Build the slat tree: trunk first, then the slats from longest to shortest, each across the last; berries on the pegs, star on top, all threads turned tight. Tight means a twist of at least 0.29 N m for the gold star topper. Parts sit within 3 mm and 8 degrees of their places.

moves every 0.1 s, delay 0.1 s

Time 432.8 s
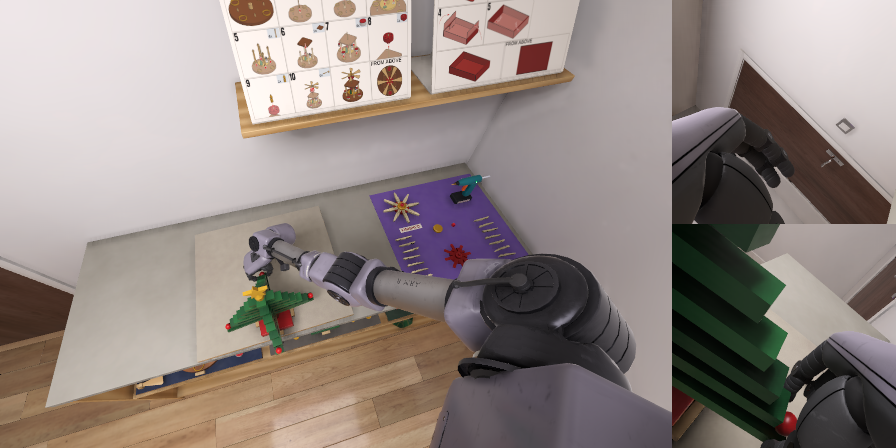C557 R434723336500600500405500469013t515526624i522562625m505545563r488543556l472540551e506634299 L394639206437572527557567453042t515482624i523424625m505425625r487424622l466424609e503654150 E440558

Re512528493 L499516500e500517500
Rt502513497i499494498e511528494 L500518500e500518500
Rt502512497e509524495 L500516500e500517500
R498499499t502511497e507520497 L499514499e500515500
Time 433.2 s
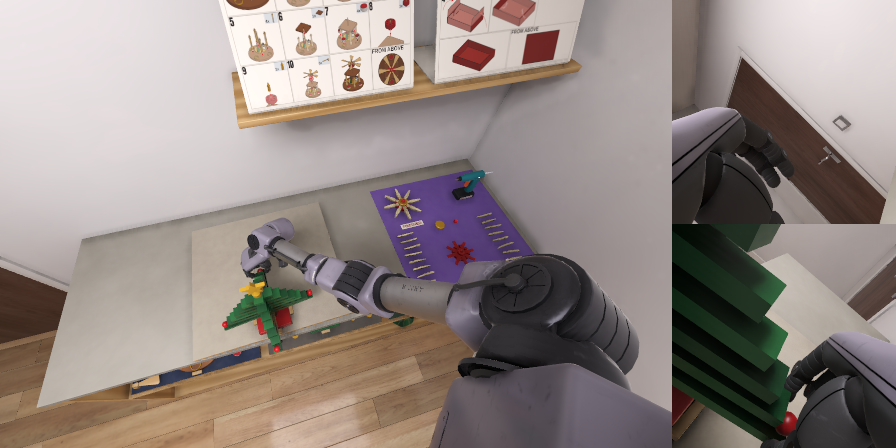C558 R436717337500600500405500470013t515526624i522562625m505545563r488543556l472540551e514639297 L395639208437572527557567453042t515482624i523424625m505425625r487424622l466424609e504654151 E440558

Ri499495499e505515498 L499511499e500512500
L499506500e500507500
Rt502516496i499493498 L500502500
Rt502514497
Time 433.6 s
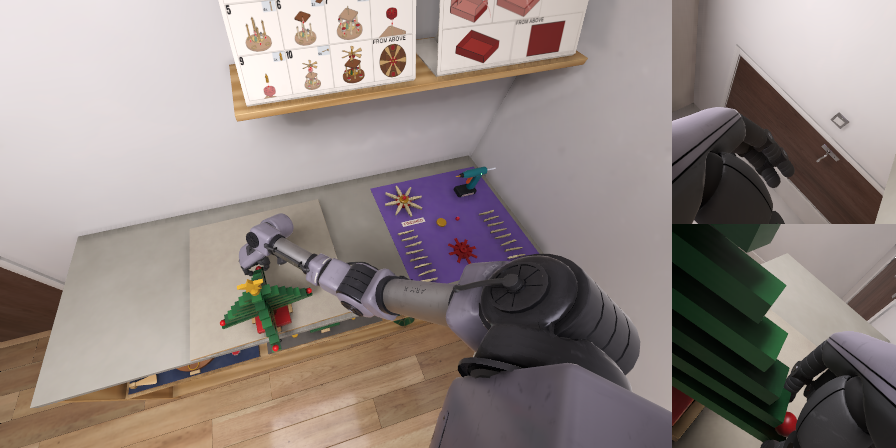C558 R434711338500600500405500469013t515525624i522562625m505545563r488543556l472540551e513640297 L393638209437572527557568453042t515482624i523424625m505425625r487424622l466424609e502654152 E440558

Rt502513497i499494498
Rt503511497i500495498
Rt503511498i500496499
hold
R497500499500499501500t502515497i499493498
R497501499t502513497
R496500499500499500500t502511497i500495498
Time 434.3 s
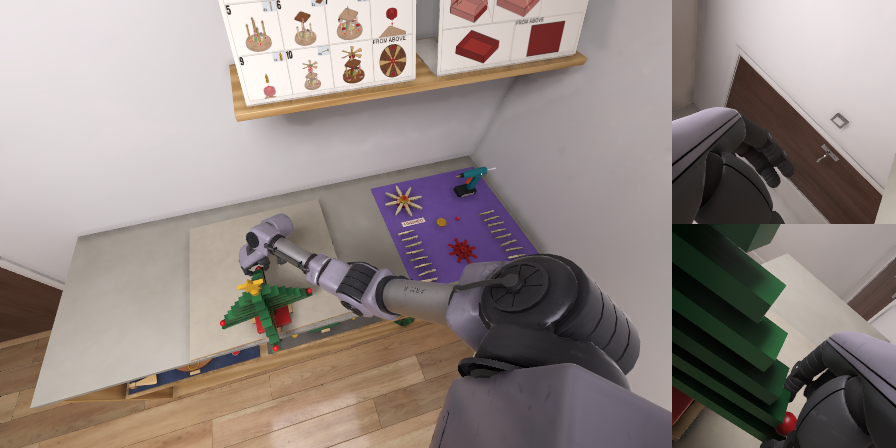C558 R434712338500600500405500469013t515525624i522562625m505545563r488543556l472540551e513640297 L393638209437572527557567453042t515482624i523424625m505425625r487424622l466424609e502654152 E440558

R496500499500498500500t502510498i500497499
R496500498m500500501r500500501
R496500498500498500500t502516497i500495499
Rt501518495i499493498
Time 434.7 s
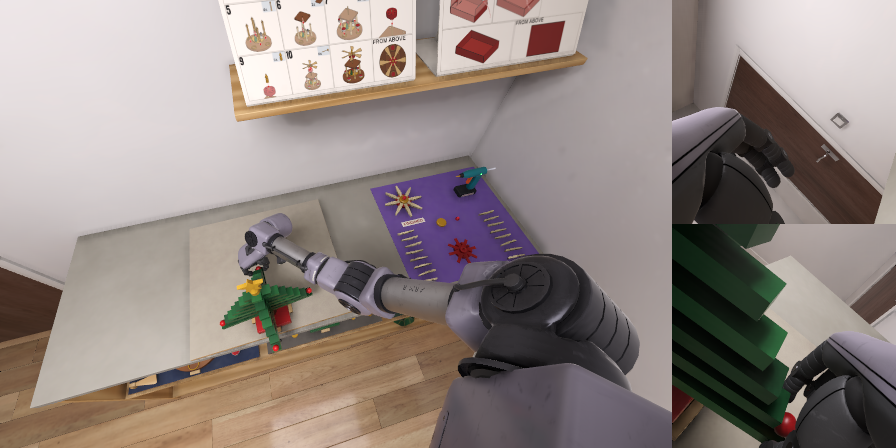C558 R433712338500600500406500467014t516524625i522561625m505545563r488543556l472540551e512639298 L393638209437572527557567453042t515482624i523424625m505425625r487424622l466424609e502654152 E440558

R496500498499499501500t501516496m500500499
R495500498499499501500t501514497i500495499r500500499
R495500498500498501500t501513497i500497499
R495500497
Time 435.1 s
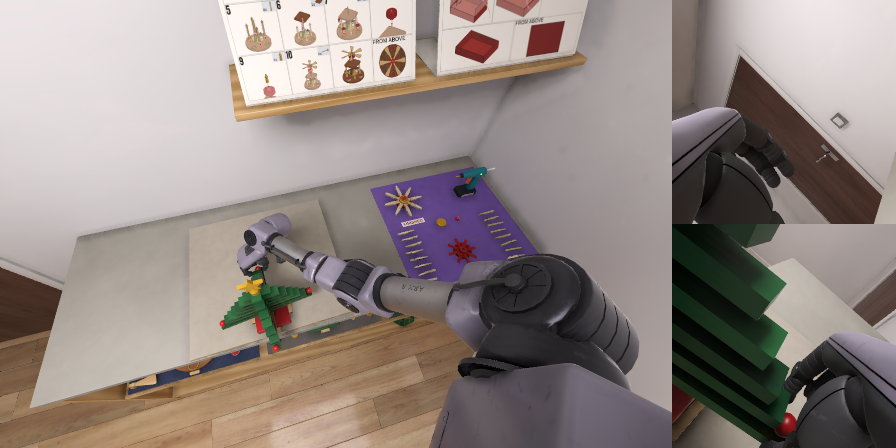C558 R433712338500600500406500465014t515524625i522560625m505545563r488543556l472540551e511639298 L394638209437572527557567453042t515482624i523424625m505425625r487424622l466424609e502654152 E440558

R495500497500498500500t500512497i500499499
Rt500513497i500498499
R494500497500498501500t501517496i500497499
Rt501525493i499492497m500500501
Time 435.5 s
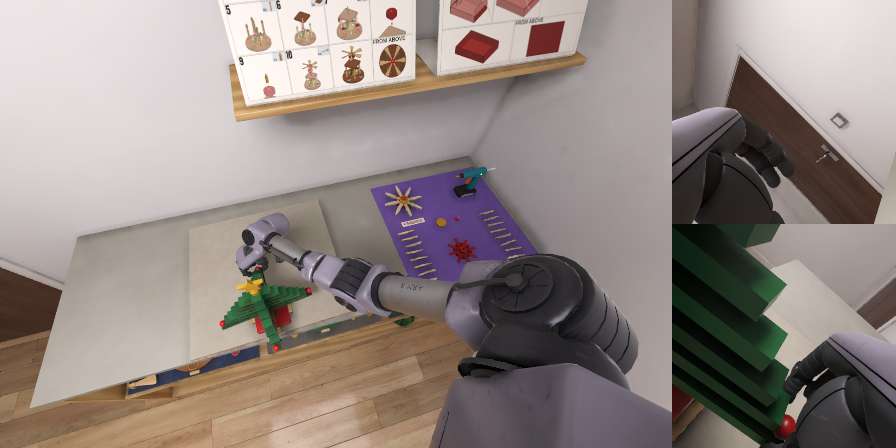C558 R432712338501600500407501463016t515522625i522559624m505545562r488543556l472540551e510638299 L393638209437572527557567453042t515482624i523424625m505425625r487424622l466424609e502654152 E440558

R494499497499499501500t502529491i499488496
Rt502528492
Rt502526493i499489496
Rt501524494i499491497m500500499
